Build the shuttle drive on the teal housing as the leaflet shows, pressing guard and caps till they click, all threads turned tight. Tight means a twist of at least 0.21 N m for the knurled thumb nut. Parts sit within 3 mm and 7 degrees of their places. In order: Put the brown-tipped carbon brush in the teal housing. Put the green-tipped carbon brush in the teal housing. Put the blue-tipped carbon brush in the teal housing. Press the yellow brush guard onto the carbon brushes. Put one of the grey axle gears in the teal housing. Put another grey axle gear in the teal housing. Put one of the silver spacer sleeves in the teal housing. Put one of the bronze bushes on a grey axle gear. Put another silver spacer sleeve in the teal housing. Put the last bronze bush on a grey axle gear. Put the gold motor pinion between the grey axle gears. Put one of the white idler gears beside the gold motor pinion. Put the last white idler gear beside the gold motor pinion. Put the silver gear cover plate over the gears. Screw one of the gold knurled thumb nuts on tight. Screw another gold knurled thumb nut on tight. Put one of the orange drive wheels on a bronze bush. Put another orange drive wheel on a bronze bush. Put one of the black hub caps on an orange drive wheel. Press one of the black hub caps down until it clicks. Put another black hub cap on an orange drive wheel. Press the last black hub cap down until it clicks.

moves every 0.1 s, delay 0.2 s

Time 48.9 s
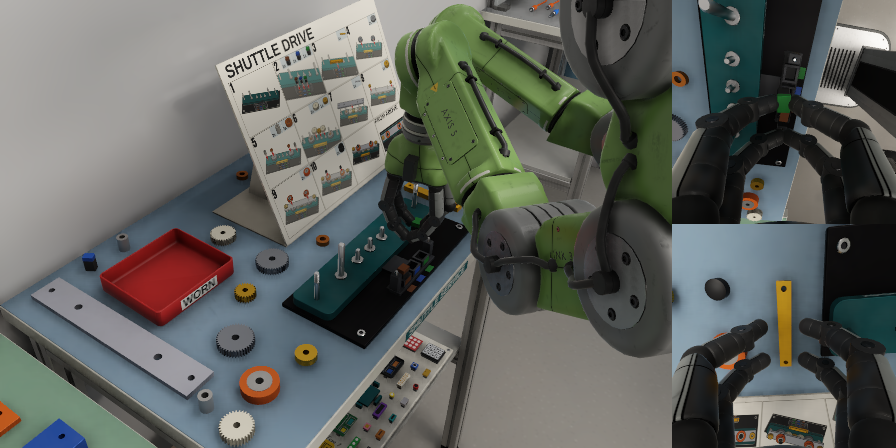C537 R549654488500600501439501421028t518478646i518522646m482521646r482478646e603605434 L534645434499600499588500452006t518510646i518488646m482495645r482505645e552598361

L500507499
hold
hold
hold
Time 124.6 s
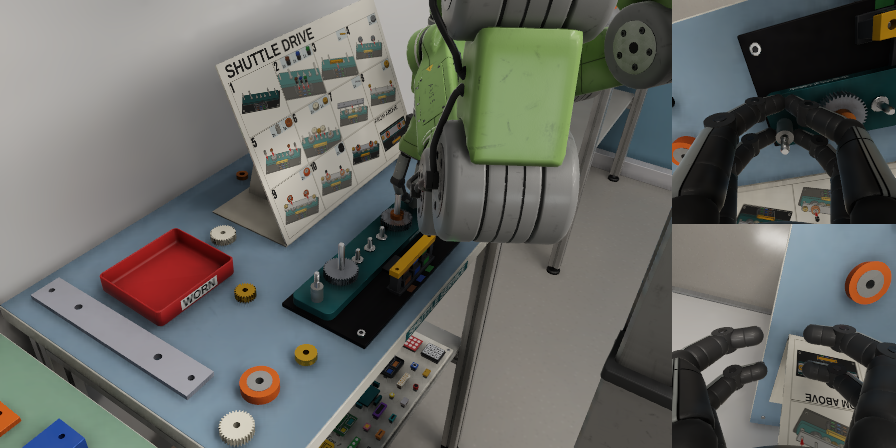C537 R552646536500600501467501406032t518476631i518524631m482524631r482476631e586597468 L541656470500600499425500434000t518507646i518494646m482486646r482516646e539602394

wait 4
L500499499
hold
hold
R500493498 Lt500500499i500502499m500503499r500497499
R500486498 L500500499t500507500i500494500m500498500r500501500
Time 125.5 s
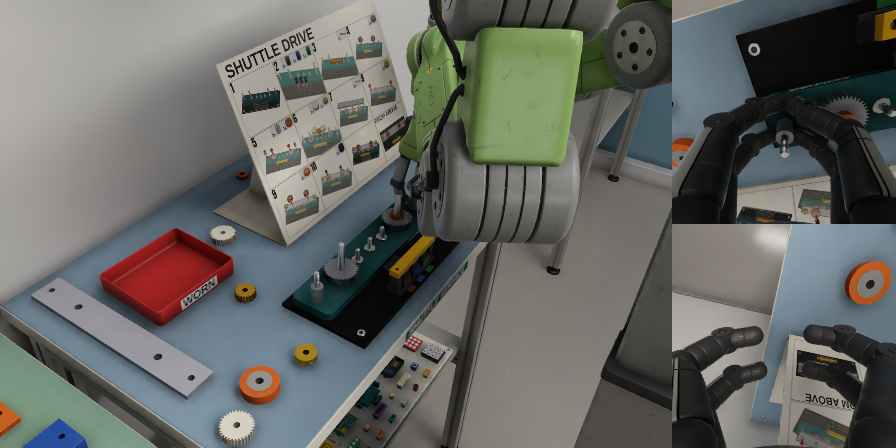C537 R552646536500600501467501406032t518476631i518524631m482524631r482476631e586597468 L541656470500600500425500434000t518507646i518494646m482486646r482516646e539602394

R501478498 L500501499t500514500i500485500m500493500r500505500
R502475498 Lt500515501i500483501m500492500r500507501
R502478499e499493503 L500500498i500488501m500493500e500499500
R502485499 L500497498r500503500
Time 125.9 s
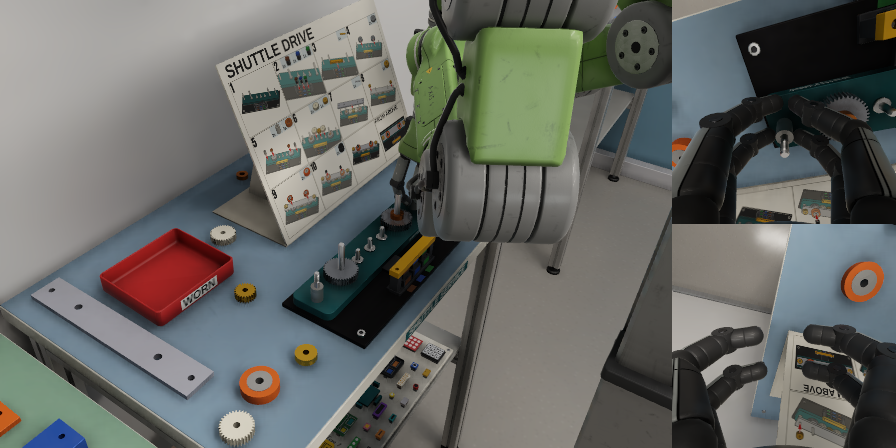C537 R552641536500600501467501406032t518476631i518524631m482524631r482476631e586595468 L541656470500600500425500434009t518514646i518489646m482484646r482517646e539603394

R501492499 L500491498t500501500
L499484499500499500500t500499500i500501500m500501500r500499500
L491474501498493498500
L480467503496487496500t500497500i500503500m500502500r500498500e493482516
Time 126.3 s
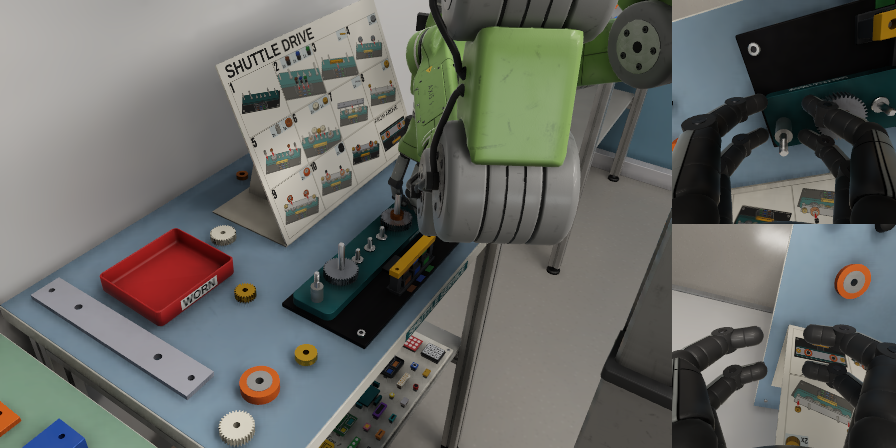C537 R553635536500600501467501406032t518476631i518524631m482524631r482476631e586593469 L541655470500600500425500434030t518523647i518477647m482477646r482523647e539602393

L467469505494479493500t500497499i500504499m500503499r500496499e486480521
L460478507493474491500t500493498i500509497m500509498r500491497
L462492506493475490500t500499500i500501500m500501500r500499500
L469502504495481492500t500497499i500504499m500504499r500496499
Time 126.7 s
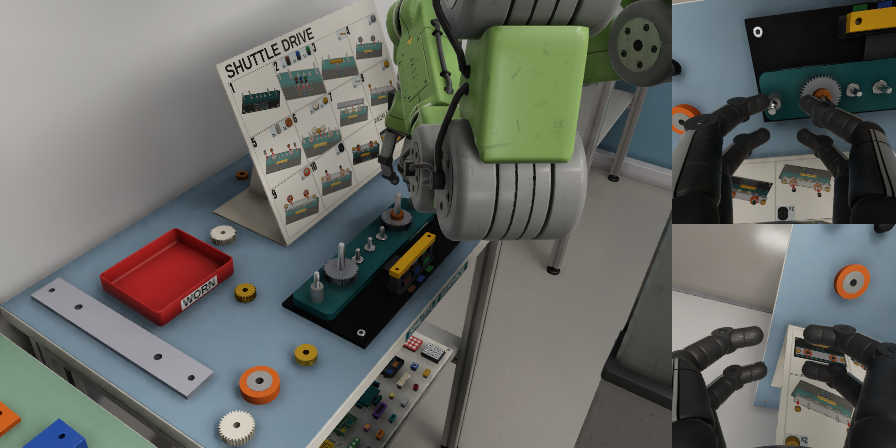C537 R553635536500600501467501405032t518476631i518524631m482524631r482476631e586592469 L533644471506600496437500423025t518521647i518480647m482479646r482521646e536596398

L482508501498488496500t500502501i500497501m500497501r500503501
L493509499i500498501m500498501r500502501
L500506498500499500500
hold
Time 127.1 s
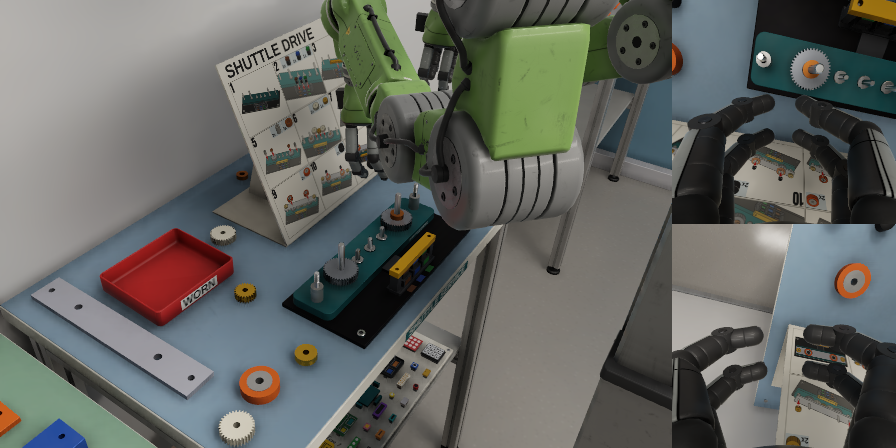C537 R552635536500600501467501406032t518476631i518524631m482524631r482476631e586592469 L521643473519598492461500408018t518517646i518484645m482483645r482516645e529591404

hold
hold
hold
hold
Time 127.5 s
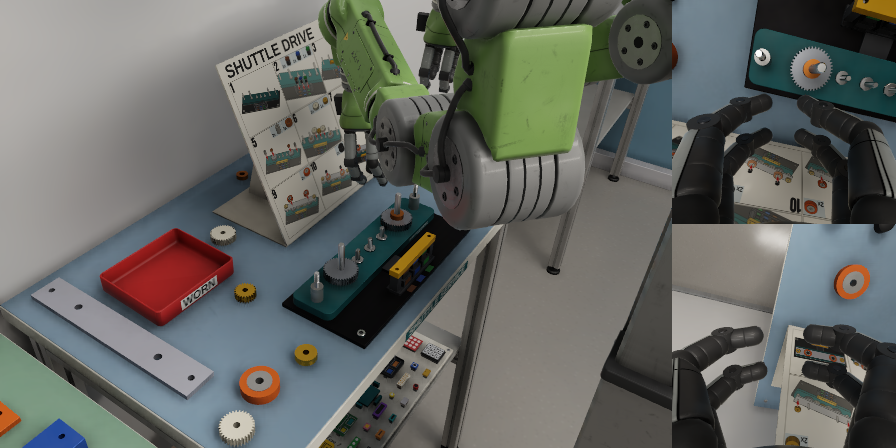C537 R553635536500600501467501406032t518476631i518524631m482524631r482476631e586592469 L521645473520598492462500407022t518519646i518481646m482481646r482519646e529592404

R500499498
R499499498
hold
hold
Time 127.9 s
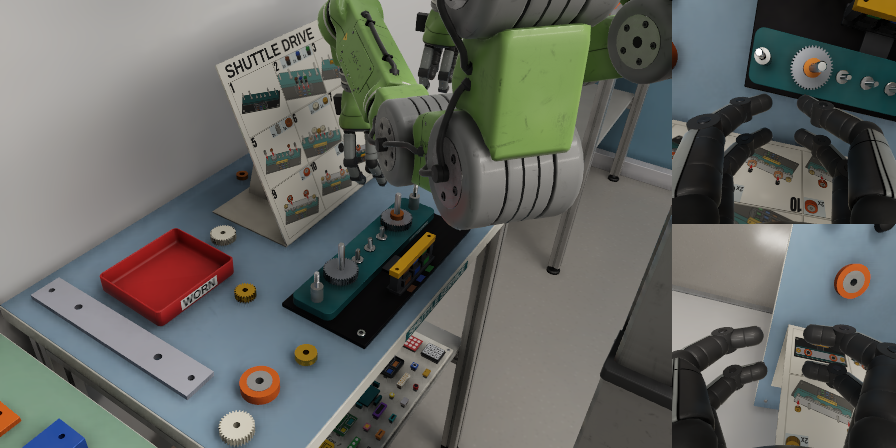C537 R552635536500600501467501406032t518476631i518524631m482524631r482476631e586592469 L521645473520598492462500408022t518519646i518481646m482481646r482519646e529592404

hold
B504500500
B513501500
L499500499 B524501500
B528501499
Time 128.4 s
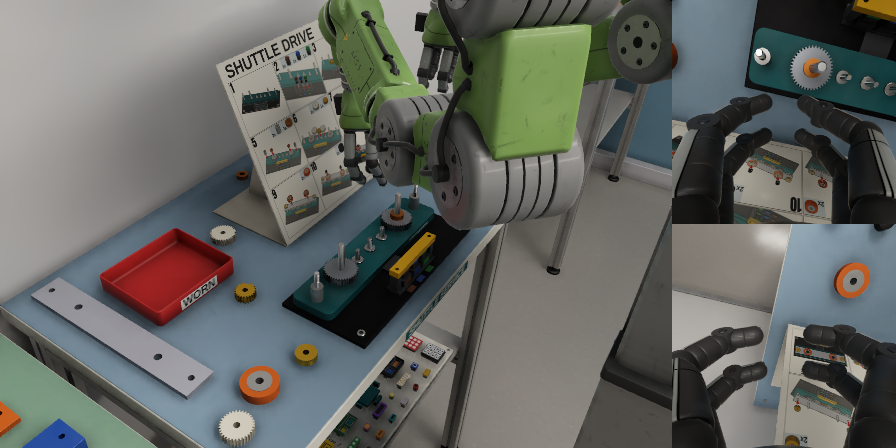C537 R552635536500600501467501406032t518476631i518524631m482524631r482476631e585592469 L521645473519598492462500408022t518519646i518481646m482481646r482519646e529592404

B522501499
hold
hold
hold
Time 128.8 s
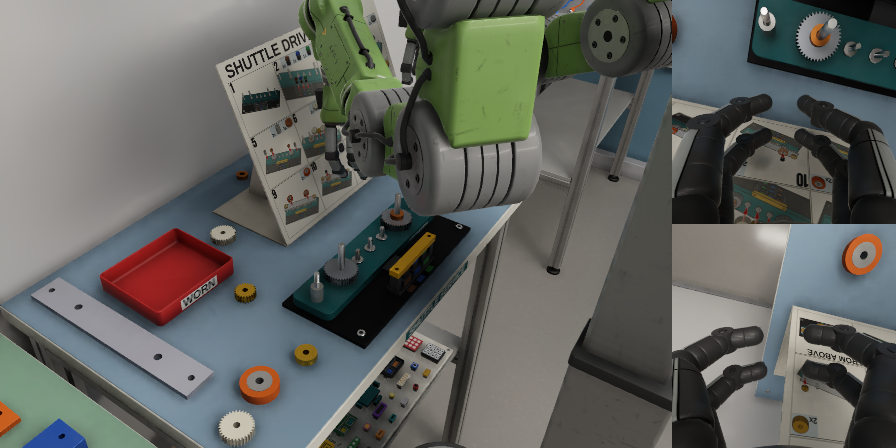C537 R543635542500600501467501406032t518476631i518524631m482524631r482476631e577592474 L512645479520598492462500408022t518519646i518481646m482481646r482519646e521592410

hold
hold
hold
hold
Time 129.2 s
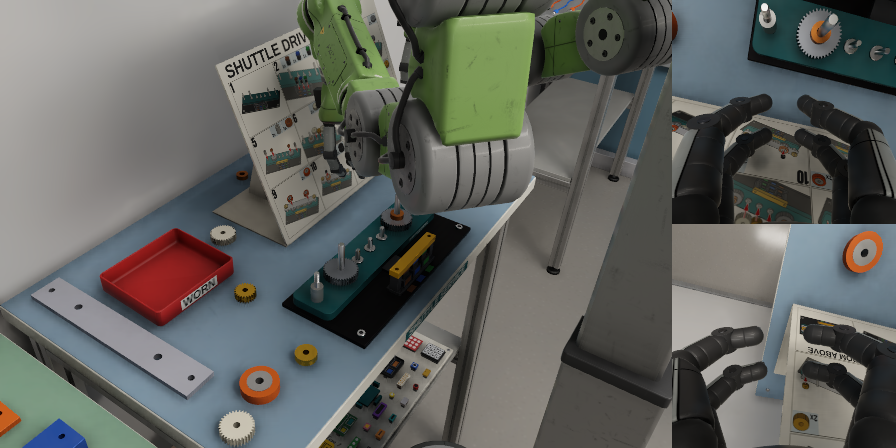C537 R545634541499600501467501406032t518476631i518524631m482524631r482476631e577592474 L513644478519598492462500408022t518519646i518481646m482481646r482519646e521592409

hold
hold
hold
L501493494500498500500
